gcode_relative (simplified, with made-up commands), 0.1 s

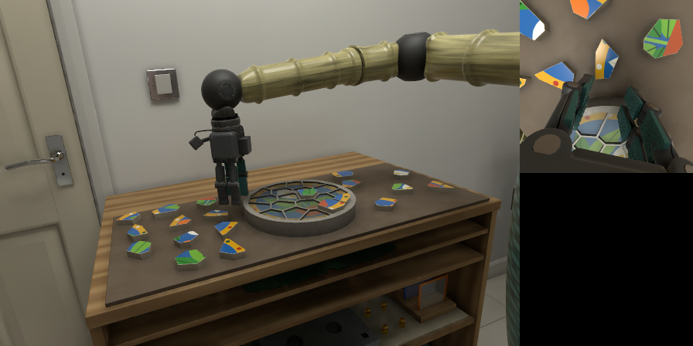R 718 89 70, -1 0 -100, 66 -75 -1, 46. Base. Camera 74 440 343, 79 -53 -30, -57 -82 -7

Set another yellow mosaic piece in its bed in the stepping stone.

G91 G1 X5.8 Y10.4 Z-3.6 A0.0 B-0.1 C-1.4 S46.4
